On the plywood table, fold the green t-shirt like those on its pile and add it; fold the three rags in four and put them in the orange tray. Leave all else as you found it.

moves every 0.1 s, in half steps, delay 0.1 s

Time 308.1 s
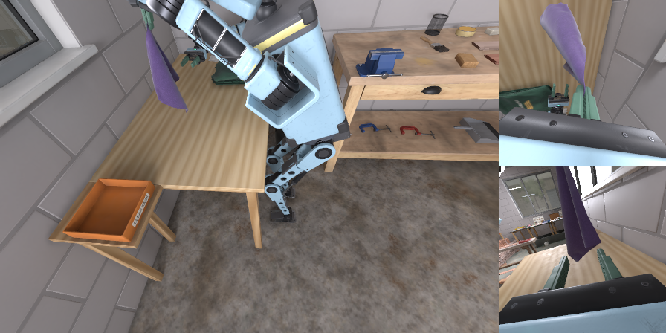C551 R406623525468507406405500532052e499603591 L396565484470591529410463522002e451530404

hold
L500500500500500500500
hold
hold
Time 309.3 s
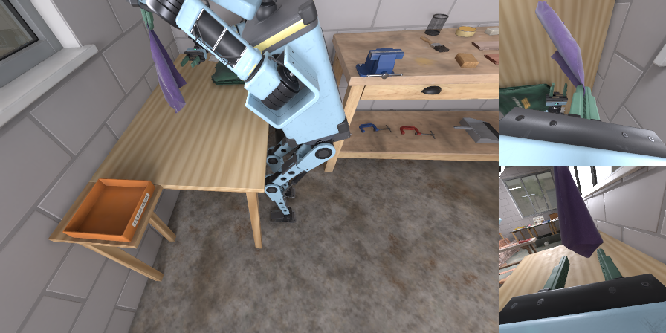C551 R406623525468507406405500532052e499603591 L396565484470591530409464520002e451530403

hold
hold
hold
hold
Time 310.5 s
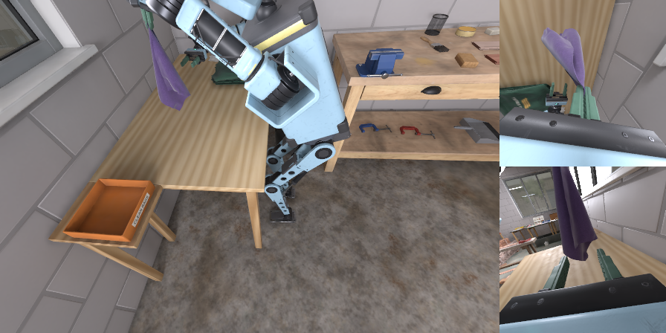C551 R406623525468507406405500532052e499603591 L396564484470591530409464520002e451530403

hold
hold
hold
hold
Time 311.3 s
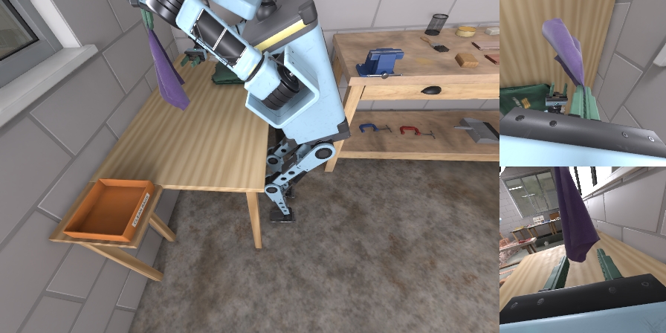C551 R406623525468507406405500532052e499603591 L396564484470591530409464520002e451530403

hold
hold
hold
hold
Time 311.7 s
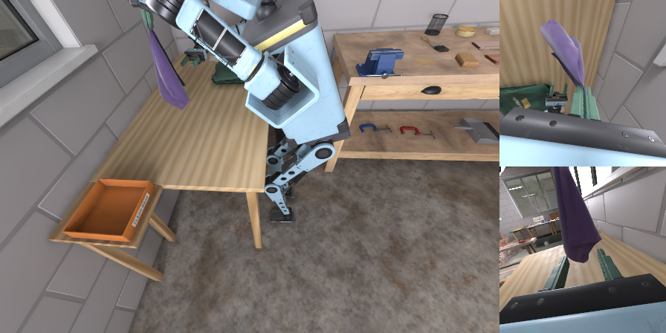C551 R406623525468507406405500532052e499603591 L396564484470591530409464520002e451530403

hold
hold
hold
hold
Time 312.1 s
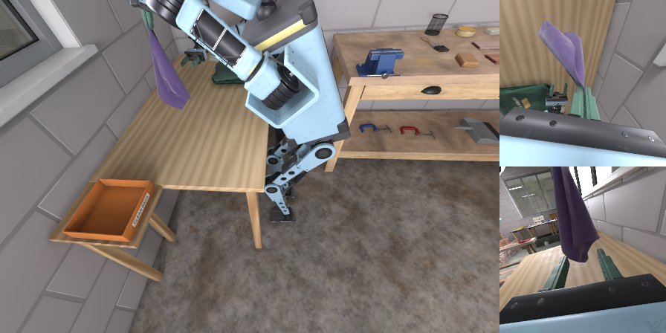C551 R406623525468507406405500532052e499603591 L396564484470591530409464520002e451530403

hold
hold
hold
hold
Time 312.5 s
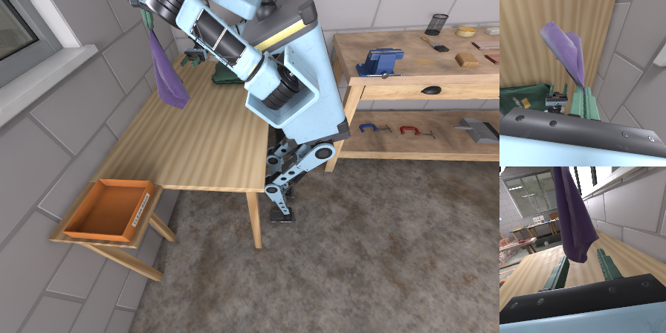C551 R406623525468507406405500532052e499603591 L396564484470591530409464520002e451530403

hold
hold
hold
hold
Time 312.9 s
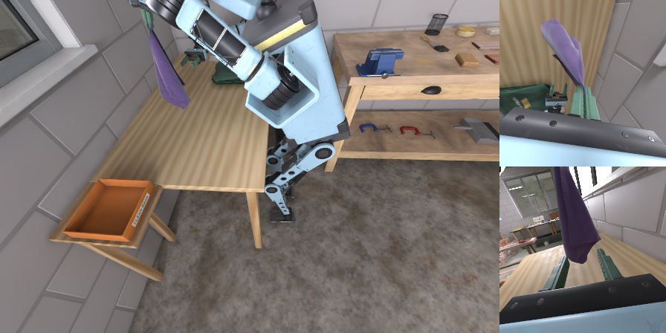C551 R406623525468507406405500532052e499603591 L396564484470591530409464520002e451530403

hold
hold
hold
hold
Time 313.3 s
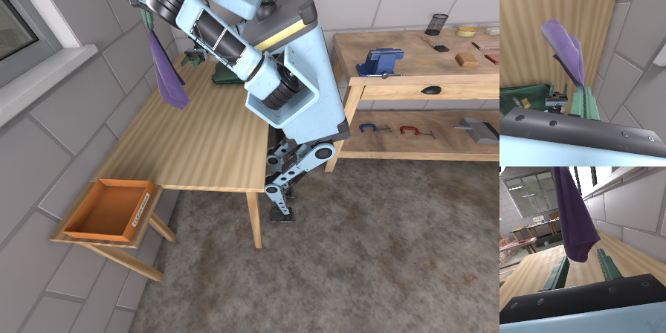C551 R406623525468507406405500532052e499603591 L396564484470591530409464520002e451530403

hold
hold
hold
hold
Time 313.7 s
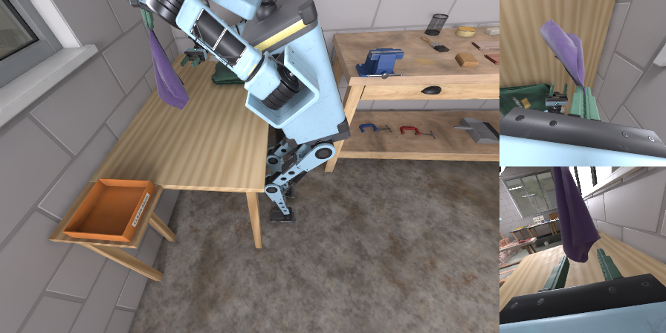C551 R406623525468507406405500532052e499603591 L396564484470591530409464520002e451530403

hold
hold
hold
hold
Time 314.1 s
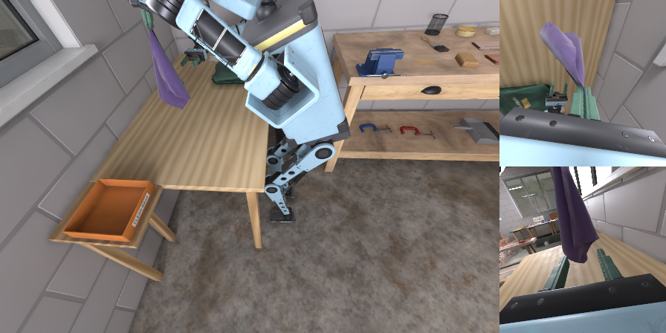C551 R406623525468507406405500532052e499603591 L396564484470591530409464520002e451530403

hold
hold
hold
hold
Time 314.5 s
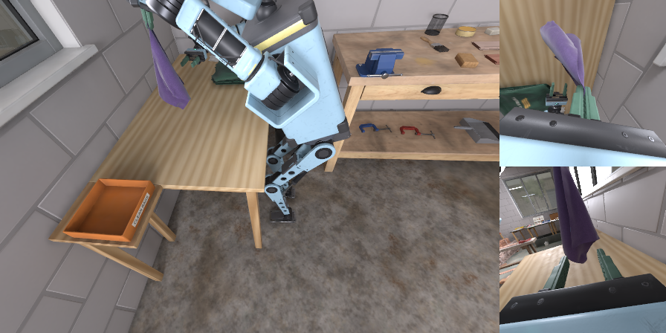C551 R406623525468507406405500532052e499603591 L396564484470591530409464520002e451530403

hold
hold
hold
hold
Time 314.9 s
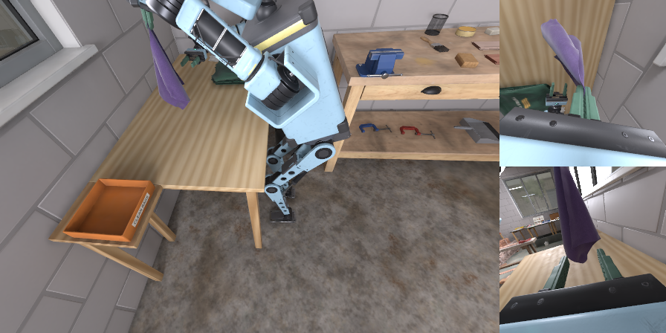C551 R406623525468507406405500532052e499603591 L396564484470591530409464520002e451530403

hold
hold
hold
hold
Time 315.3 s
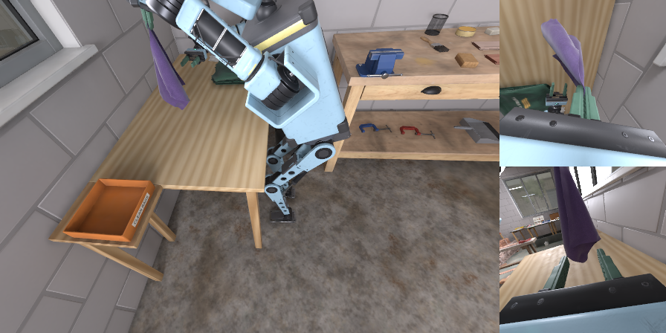C551 R406623525468507406405500532052e499603591 L396564484470591530409464520002e451530403

hold
hold
hold
hold
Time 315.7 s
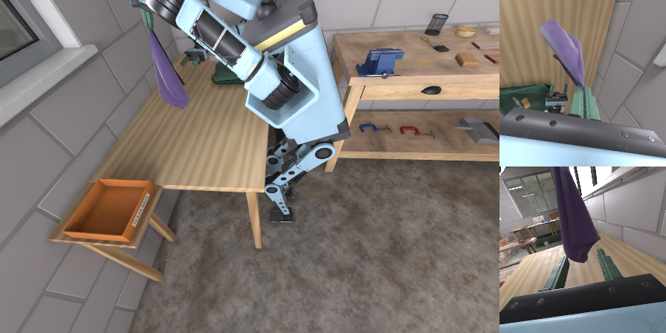C551 R406623525468507406405500532052e499603591 L396564484470591530409464520002e451530403

hold
hold
hold
hold
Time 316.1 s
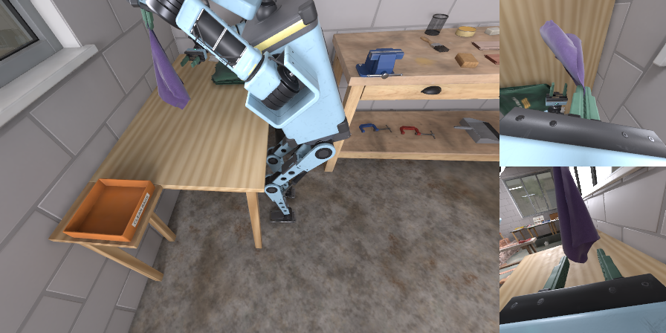C551 R406623525468507406405500532052e499603591 L396564484470591530409464520002e451530403

hold
hold
hold
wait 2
R506504489500504500500
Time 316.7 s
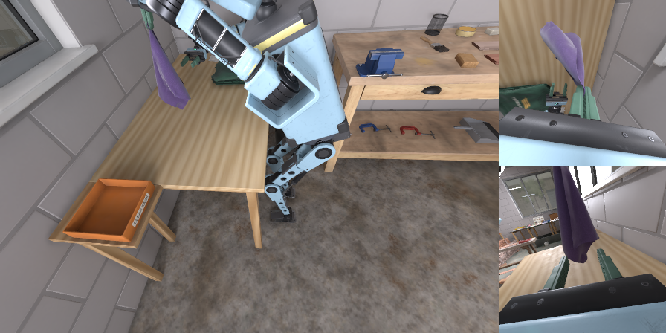C551 R406623525468507406405500532052e499603591 L396564484470591530409464520002e451530403

R509508476502508499497
R511512465502514499500
R511516456500518500500
R511516451500520500500
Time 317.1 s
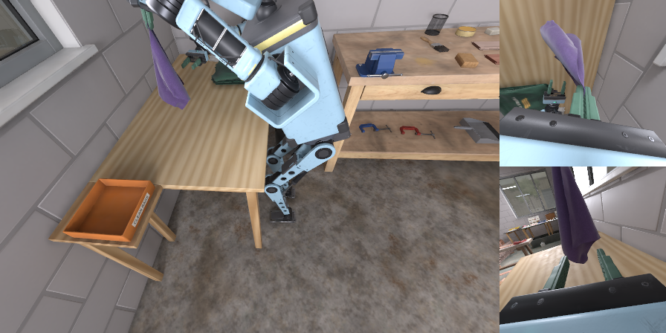C551 R408624521462508408407500538052e502603592 L396564484470591530409464520002e451530403

R508514448502520499500
R505512447502520499500
R503512448502522499494
R498510451502522499500
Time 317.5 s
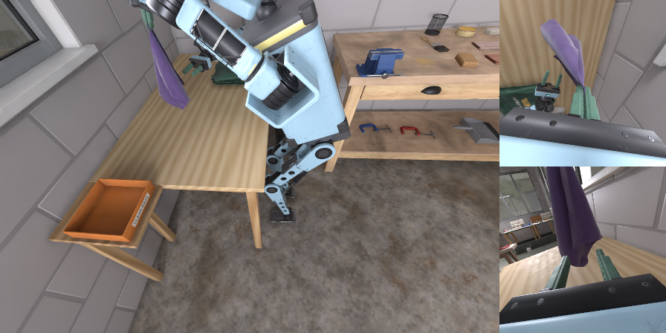C551 R409627510449508414414500551049e505606592 L396564484470591530409464520002e451530403

R492506451502520499500
R481504452502518499500
R472502456502514499497
R470500463502508499500 L500500500
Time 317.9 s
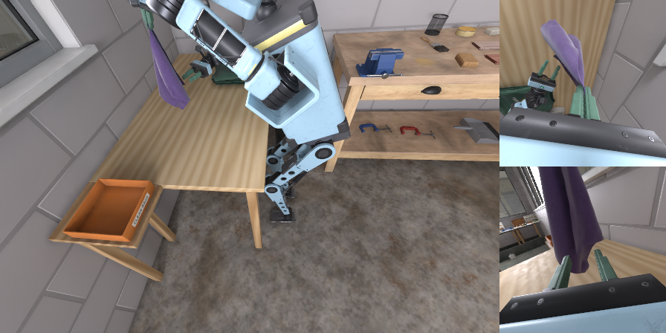C551 R408629499437510423423500564044e502610590 L396564484470591530409464520002e451530403

R472502471
R478500479
R485500485
R492500492
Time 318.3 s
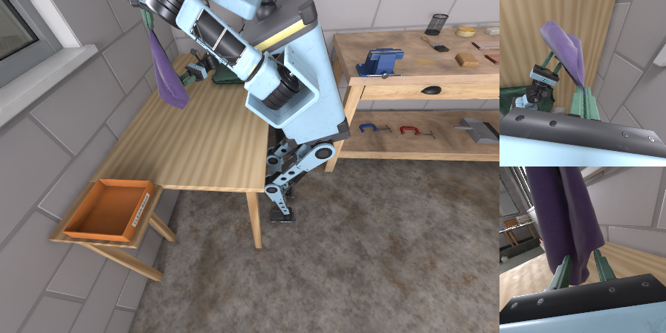C551 R402629492434511425425500566041e494612586 L396565484470591530409464520002e451530403

hold
hold
R500500500500500500460
hold
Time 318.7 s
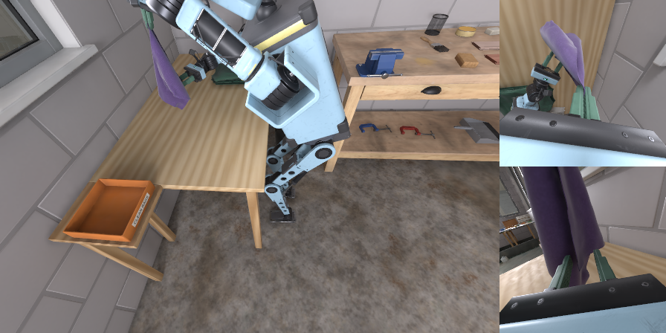C551 R401629491434511426425500566040e493612585 L396564484470591530409464520002e451530403

hold
hold
hold
hold
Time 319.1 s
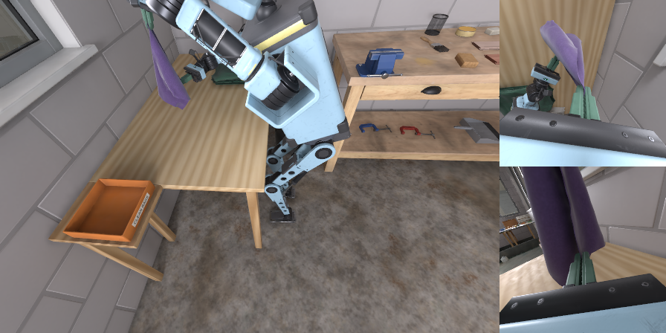C551 R401629491434511426425500566002e493612585 L396564484470591530409464520002e451530403

hold
hold
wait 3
R500496504503496497500 L501502488501498497500
R502494510508494494500 L501504478503498497500
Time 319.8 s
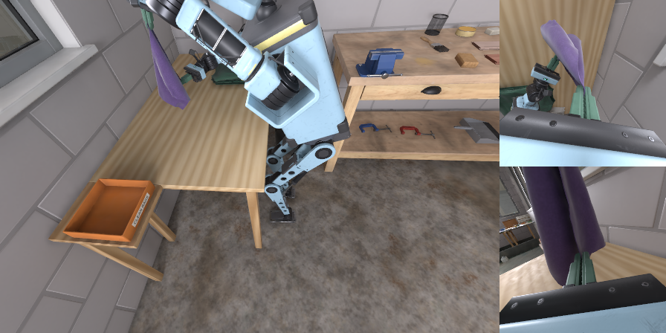C551 R401629491434511425425500566002e493612585 L396564484470591530409464520002e451530403

R502490514514490492500 L503504468506498493500
R504488514517486490500 L505506463505500491500
R505486517519486489500 L506508458505500491500
R510484517519486487500 L507510457507498490500
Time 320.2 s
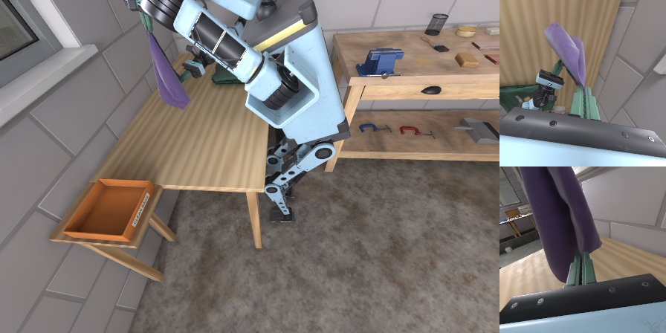C551 R401627494441521422420498560002e490597588 L397565478474591532407467518002e450530396

R512482517520484487500 L511512456507498490500
R513482514523484488500 L514512457507498490500
R514482511521484488500 L515514459507498490500e503502448
R517482510520484487500e495430485 L515514459507498490500e504502450
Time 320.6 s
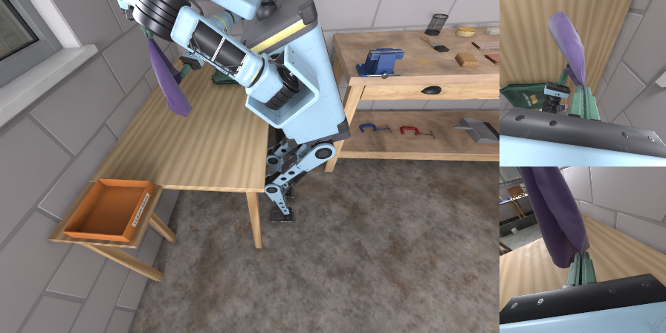C551 R404624498452538421414497551002e487576587 L399568469479591536405472515002e449531384

R519482509520484487500e497438484 L515516460507500490500
R518480507521484488500e496444482 L516518462507500490500
R519480505521484488500e496452482 L518518461505498491500
R519478505521484488500e497460484 L518516461505498491500
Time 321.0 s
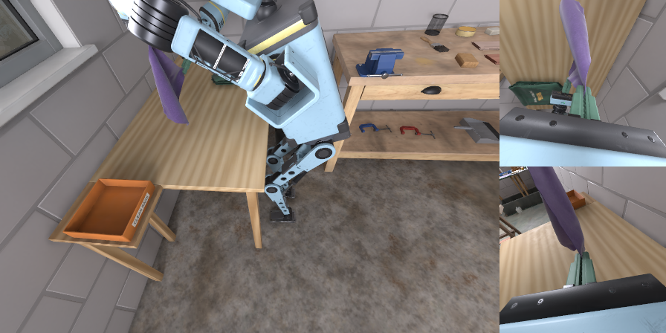C551 R408620500465553423408498540002e487562583 L402572460485590541403478513002e450532373

R522480501524486490500e497464484 L521518464507498490500
R524480500525488491500e499464483 L521520464507500490500
R527478497525490493500e504462485 L526520465505500491500
R531476497525492493500e506462484 L531522467505500491500
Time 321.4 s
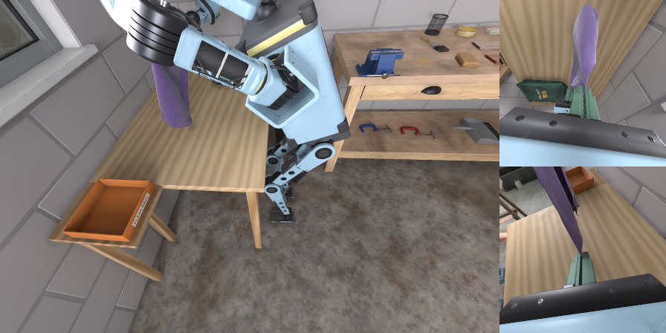C551 R412615500477568431405499531002e486554580 L407576452491589545402484511002e451535362

R538476496527492492500e508460483 L534524468506502493500
R541476495527492492500e507466486 L538526468505502491500e505536447
R543474494526490495500e507468486 L541528469505500491500e505538447
R545474493526490495500e507472486 L543530468507500490500
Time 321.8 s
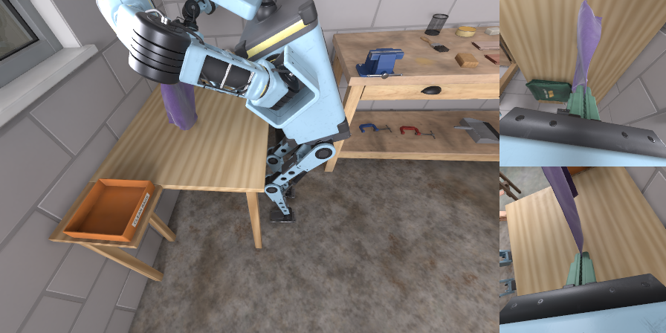C551 R420610500484582444403499525002e488546577 L414581445496587549401489511002e453540352

R550474493527492492500e506476489 L548530470508502492500
R553472492527492492500e502484490 L551532471506502493500
R554472489526492495500e500488489 L552532470505500491500
R556472488526492495500e497490488 L553534472505500491500
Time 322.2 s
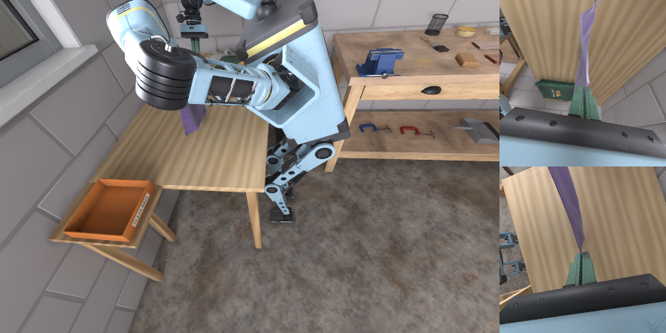C551 R430604498491592461402498519002e489541574 L424587438501585553401494512002e457547341

R552472490524492494500e493490488 L550530476506500493500
R546478491519494494500e491492489 L542526481504500494500
R534484494515494495500e491494489 L533522485502502495500
R524490496512496497500e492498491 L524516490500502496500
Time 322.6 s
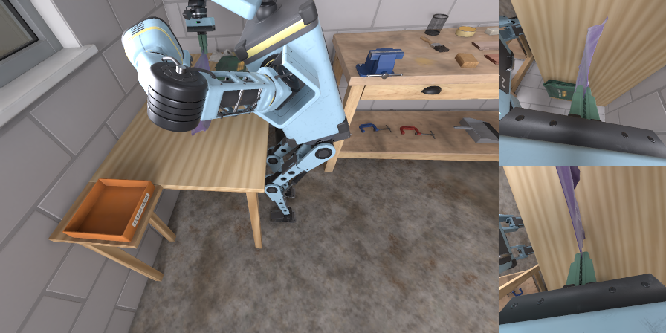C551 R442598496496597477401499514002e488539572 L435594433505582556401498511002e462552332

R514492496 L514508492501500497500
R506498499
R503500501502500499500
hold
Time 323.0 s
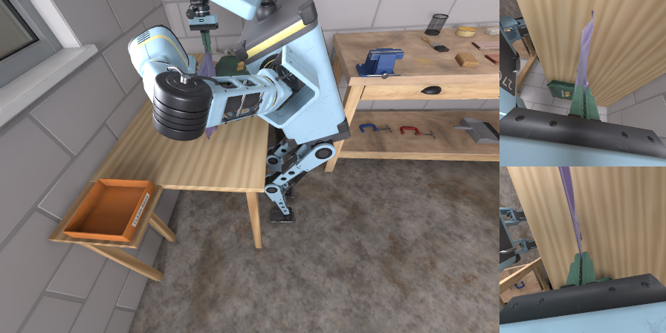C551 R445597495498598482401500512002e487538571 L438597432507582557401500512002e464555329

hold
hold
hold
hold
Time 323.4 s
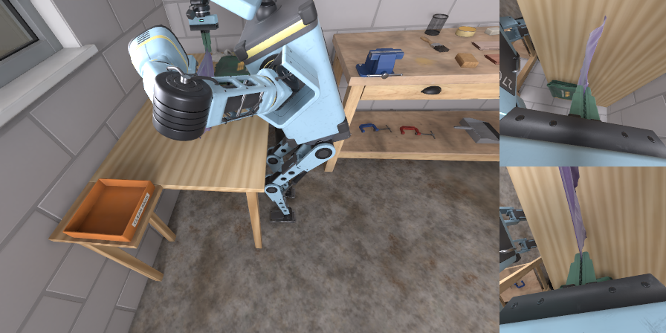C551 R446597495498599483401500512002e487538570 L438597432507582557401500512002e464555329

hold
hold
hold
hold
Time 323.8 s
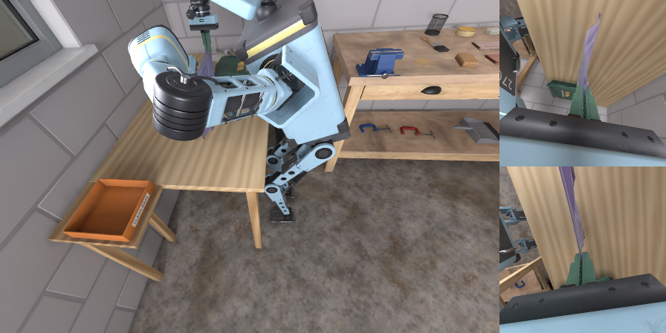C551 R446597495498599483401500512002e487538570 L438597432507582557401500512002e464555329

hold
hold
hold
hold
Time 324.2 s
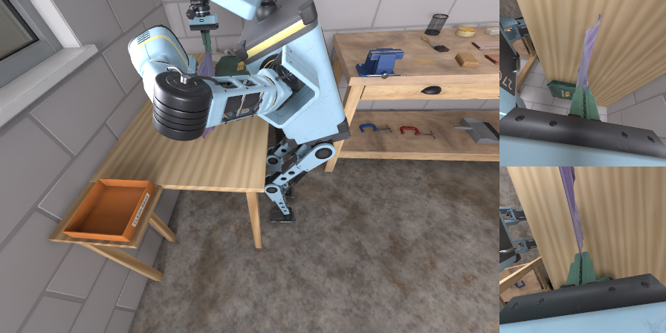C551 R446597495498599483401500512002e487538570 L438597432507582557401500512002e464555329

hold
hold
hold
hold
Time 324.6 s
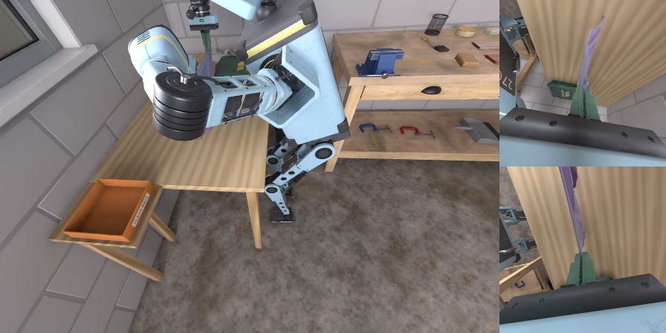C551 R446597495498599483401500512002e487538570 L438597432507582557401500512002e464555329

hold
hold
hold
hold
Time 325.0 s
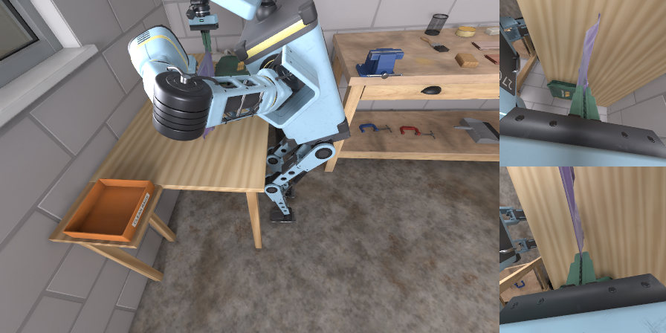C551 R446597495498599483401500512002e487538570 L438597432507582557401500512002e464555329

hold
hold
hold
hold
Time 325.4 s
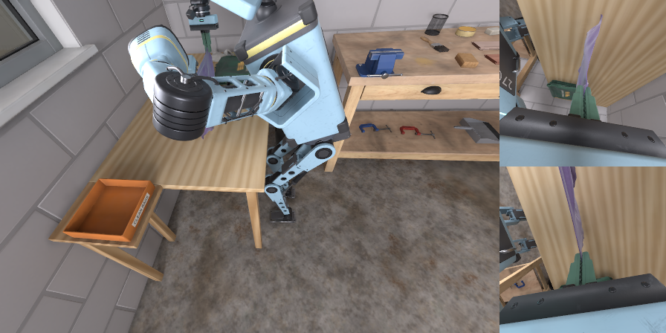C551 R446597495498599483401500512002e487538570 L438597432507582557401500512002e464555329

hold
hold
hold
hold
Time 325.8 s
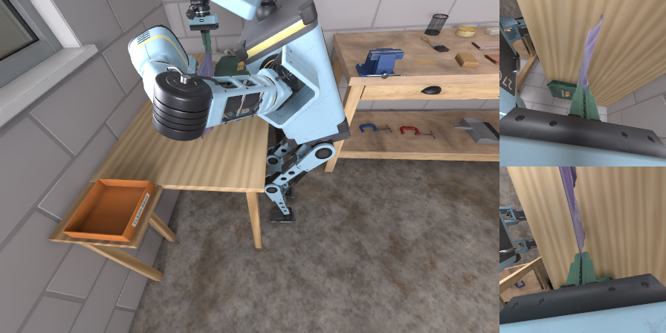C551 R446597495498599483401500512002e487538570 L438597432507582557401500512002e464555329

hold
hold
hold
hold
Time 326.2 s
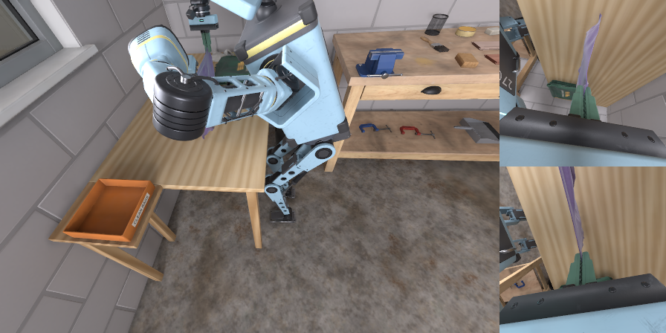C551 R446597495498599483401500512002e487538570 L438597432507582557401500512002e464555329

hold
hold
hold
hold
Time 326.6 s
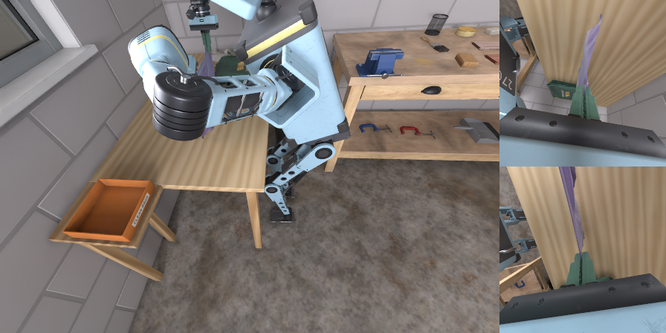C551 R446597495498599483401500512002e487538570 L438597432507582557401500512002e464555329

hold
R500518500e491518508 L501516497
R498536501e480536513 L499534498
R480546504e468550512 L478546501
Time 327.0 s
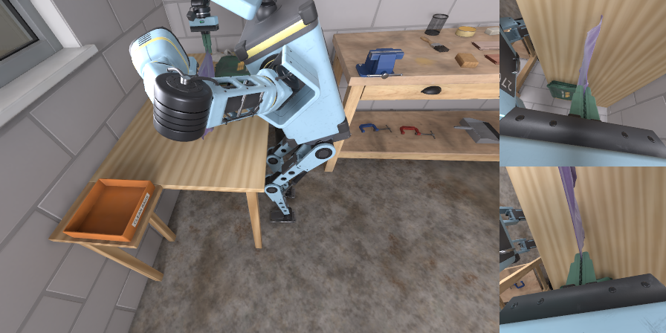C551 R446599494498599483401500512002e486539571 L439599432507582557401500512002e463555329

R458546508e465546505 L456546504
R440544509e465536496 L439542505
R434538509e468524488 L433538506
R431536511e469520485 L430536505
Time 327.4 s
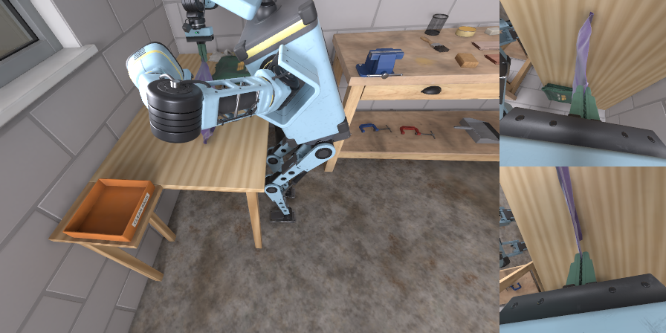C551 R437608496498599483401500512002e479548572 L429608433507582557401501512002e459558332

R430536509e469520483 L430536505
R430538509e467522480 L428536505
R431538511e469522479 L431538506
R431540513 L431538506
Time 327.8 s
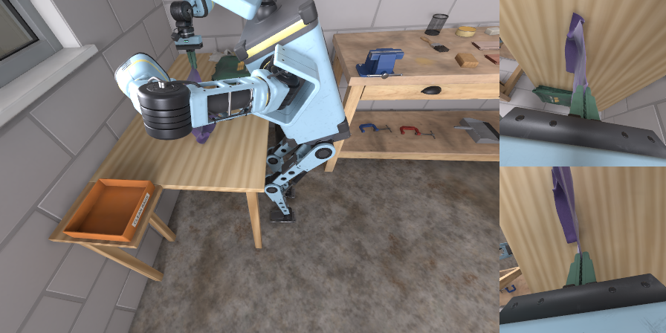C551 R422616497498598483401500512002e472553568 L415616435507582557401501512002e452561338

R433540512 L433538506
R434544509499500503500 L433542506497500503500
R434546509501500506500 L434546505499500507500
R437550510501500508500 L437548506499500507500
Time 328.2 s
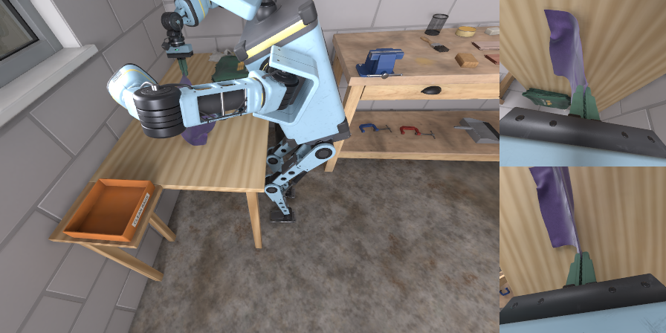C551 R408624499497598482401500512002e466559563 L401624436507582557401500512002e445567345

R439550510501500508500 L437550506501500506500
R439552511501500506500 L439550505501498506500
R439554511501500506500e475528474 L439552505499498507500
R439556511501500508500 L441554504499500507500e478532538
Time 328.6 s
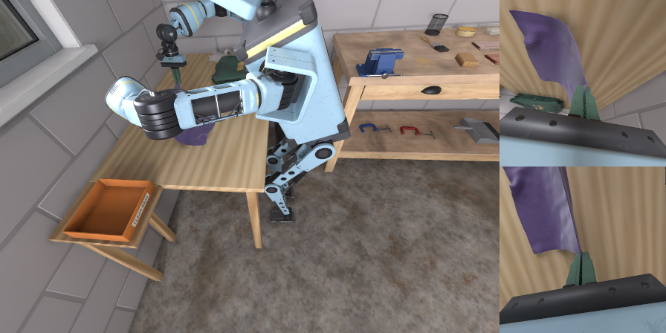C551 R396635500493598483401495512002e460566558 L388635438503581558401495512002e440574351

R444554512503500507500 L443554503499500507500
R444554512501500508500 L443552503500500509500
R446562511501500508500 L445560504500498509500
R446560511502500510500 L445558504500498509500
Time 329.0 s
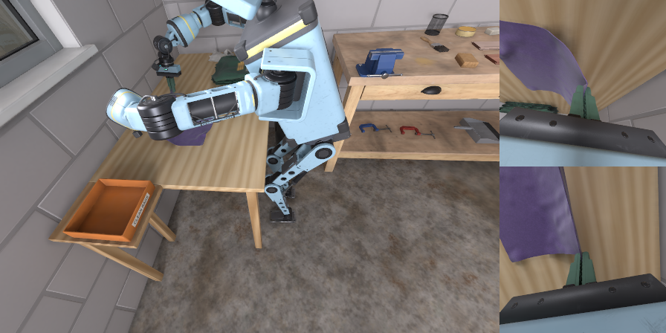C551 R384646501489598483401490511002e455573552 L376646439499581558401490512002e435581360

R448560512502500510500 L449558503500500509500
R455554511501500508500 L456552504501500508500
R463546510503500507500 L462546504501498506500
R471534508502500505500 L470534500498498505500
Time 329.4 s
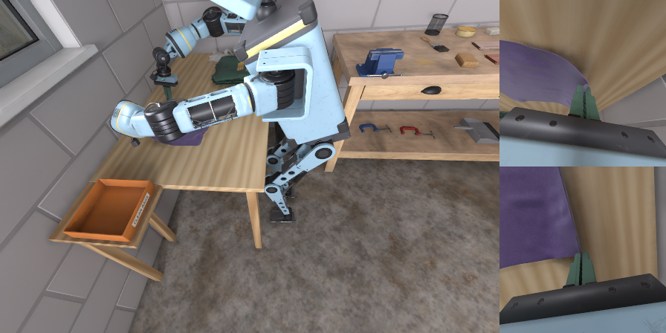C551 R374658502484597484402485511002e451583545 L367658440495581559402485512002e432591368

R479526507 L478524499
R488514507 L488512499499500503500
R495506504502500504500 L495504498
R498500505
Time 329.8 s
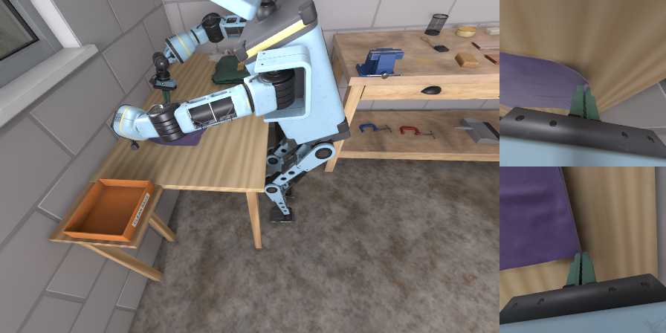C551 R371662503482597484402484511002e449587541 L363663441493581559402483512002e432596373

hold
hold
hold
R502488504 L503488497499500503500
R507474501502500504500 L507472497500500504500
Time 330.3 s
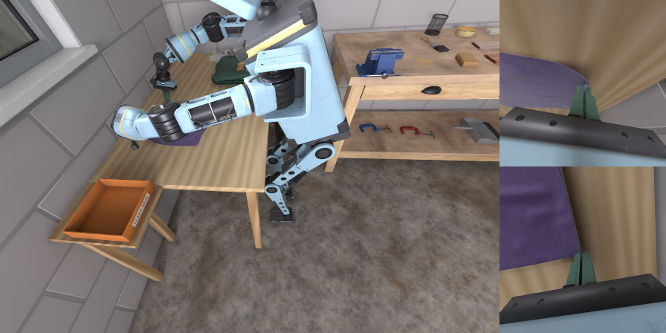C551 R371662503481597484402483511002e449587541 L363662441493581559402483512002e432596373

R515458500501500506500 L513456494500500504500
R522452499501500506500 L522450495500500504500
R530452498501500506500 L530450493500500509500
R535458495501500508500 L535456491500500509500
